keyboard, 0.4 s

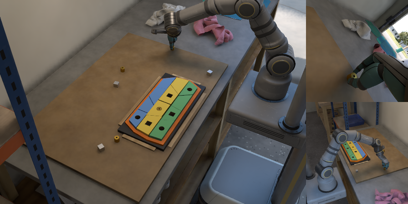R 97 913 1335, 0 100 0, 24 -1 97, 6, tips 13 26 104, 13 53 106, 5 36 58. Base. Camera 1798, 1 69 73, 100 -1 0

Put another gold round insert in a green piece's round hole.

> d4 r38 s21 k1 q1 x6 middle 0 1 -1
